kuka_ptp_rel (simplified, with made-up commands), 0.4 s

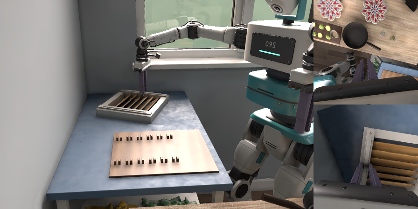R joints 101 79 -112 76 -85 80 -138, 422 -580 62, 0 0 -100, 72 69 0, 23. L joints 102 73 -80 119 104 -106 -42, 360 329 222, 0 0 -100, 100 -1 0, 13. Torso joints 341. Base. Camera 1040 758 572, -43 -82 -38, -89 46 0

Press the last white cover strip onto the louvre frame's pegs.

R: PTP_REL {A1 10.15, A2 2.27, A3 -0.74, A4 4.88, A5 -1.33, A6 8.97, A7 2.75}
R: GRIP(62.9)
